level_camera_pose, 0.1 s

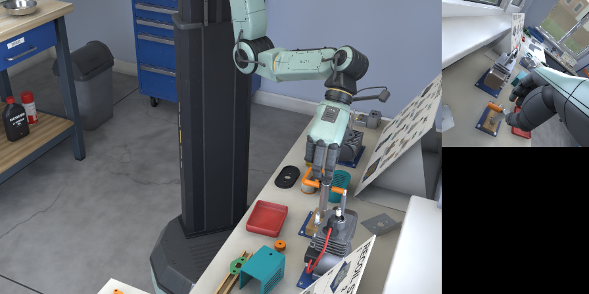R 262 723 1042, -1 100 -4, -50 -4 -87, 26, tips 19 33 149, 31 79 150, 8 79 150, -13 48 80. Camera 887, 0 53 85, 100 0 0
R565681511499600496450496413026t500500500i500500500m500500500r500500500

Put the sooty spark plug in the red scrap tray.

R565681511499600496450496413030t500495501i499507502m500496497r500501500
